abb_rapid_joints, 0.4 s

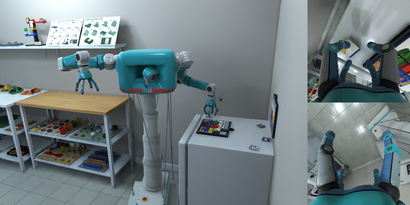R joints 48 82 -28 128 101 -103 -33, 334 -349 365, 0 0 -100, 0 100 0, 126, tips 0 -73 123, 72 0 123, 0 72 123, -72 0 123. L joints -60 -6 46 123 -138 82 11, -110 480 38, 1 0 -100, 36 93 0, 57, tips 0 35 123, 35 0 123, 0 -35 123, -34 0 123. Torso joints 623. Base. Camera 1764 307 756, -94 -15 -31, -14 99 -4
T_ROB_R: MoveAbsJ [48.2,82.4,-28.2,127.6,100.8,-103.4,-32.9], vmax, fine, tool0;
T_ROB_R: g_MoveTo 126.1;
T_ROB_R: Set_thumb [0.0,-72.6,123.2];
T_ROB_R: Set_index [72.4,0.0,123.3];
T_ROB_R: Set_middle [0.0,72.4,123.3];
T_ROB_R: Set_ring [-72.4,0.0,123.3];
T_ROB_L: MoveAbsJ [-60.3,-5.9,45.5,122.7,-138.3,81.6,10.5], vmax, fine, tool0;
T_ROB_L: g_MoveTo 56.9;
T_ROB_L: Set_thumb [0.0,35.1,123.1];
T_ROB_L: Set_index [34.8,0.0,123.3];
T_ROB_L: Set_middle [0.0,-35.2,122.9];
T_ROB_L: Set_ring [-34.3,0.0,122.9];
Set_torso [623.4];
Set_base [0.0,0.0,0.0];

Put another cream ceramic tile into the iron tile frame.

T_ROB_R: MoveAbsJ [48.1,82.5,-28.2,127.7,100.7,-103.4,-32.9], vmax, fine, tool0;
T_ROB_R: Set_index [72.3,0.0,123.3];
T_ROB_R: Set_ring [-72.3,0.0,123.3];
T_ROB_L: MoveAbsJ [-64.0,-5.9,44.5,120.2,-135.4,77.4,5.7], vmax, fine, tool0;
T_ROB_L: g_MoveTo 56.5;
T_ROB_L: Set_thumb [0.0,35.2,123.1];
T_ROB_L: Set_index [34.1,0.0,123.3];
T_ROB_L: Set_middle [0.0,-35.3,122.8];
T_ROB_L: Set_ring [-34.4,0.0,122.8];
